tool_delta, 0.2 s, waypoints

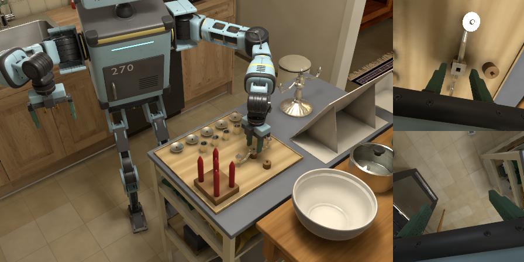R -514 787 1058, 0 100 0, 93 0 37, 110. L 188 1012 1144, 0 100 0, 60 0 -80, 44. Base. Camera 1077, -2 63 78, 100 4 0

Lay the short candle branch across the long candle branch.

R500500500500500500500 L500500517500500501500 B500500500
